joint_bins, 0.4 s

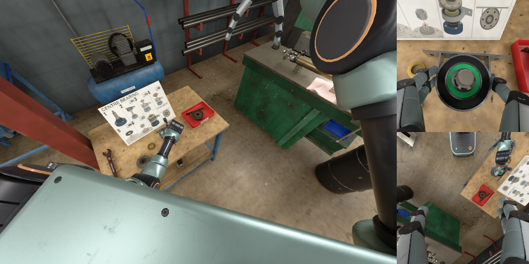R joints 113 -19 4 8 -115 -69, 622 -29 674, 0 0 -100, 0 100 0, 126, tips 0 -75 146, 12 74 147, -12 74 147. L joints 10 -1 76 -31 -66 149, 553 332 100, 35 44 -82, 78 -63 0, 92, tips 0 56 146, 12 -52 147, -12 -53 147. Torso joints 929. Base. Camera 123 18 857, 52 13 -84, 24 -97 0

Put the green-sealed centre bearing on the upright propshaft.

129 128 126 128 129 128 255 128 128 128 128 128 128 128 128 128 129 128 120 126 134 132 156 128 128 128 128 128 128 128 128 128 128 128 128 128
